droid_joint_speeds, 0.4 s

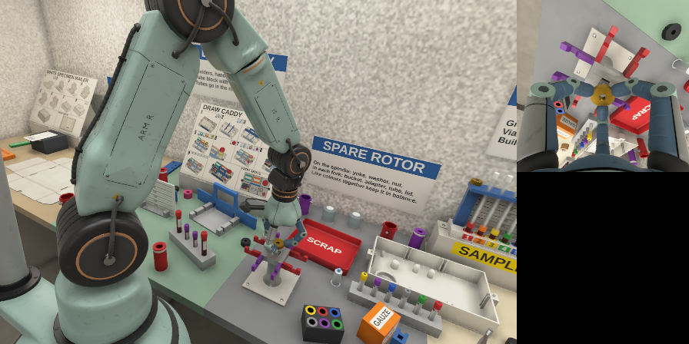R joints 29 15 128 4 33 -31, 322 -183 979, 0 -1 -100, 100 -1 0, 28, tips 0 -22 131, 19 11 131, -19 10 131. Torso joints 311. Base. Camera -235 -369 1474, 81 38 -44, 46 -89 8

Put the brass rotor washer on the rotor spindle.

[0.00, 0.06, -0.01, 0.02, -0.03, -0.02, 0.90, 0.000, 0.000, 0.000, 0.001, -0.003, 0.000, -0.003, -0.001, 0.001, 0.000, 0.000, 0.000, 0.000]
